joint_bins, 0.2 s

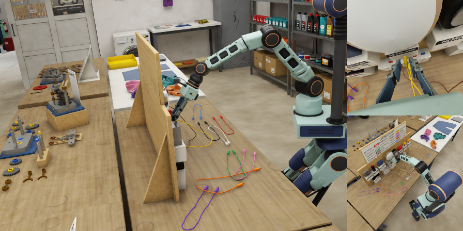R joints -34 34 -25 87 38 29 -34, 702 223 210, 54 24 -81, 40 -92 0, 28. Torso joints 293. Base. Camera 286 1905 855, 22 -91 -34, -97 -20 -10

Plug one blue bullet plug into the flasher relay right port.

133 116 132 139 128 129 117 51 128 128 128 128
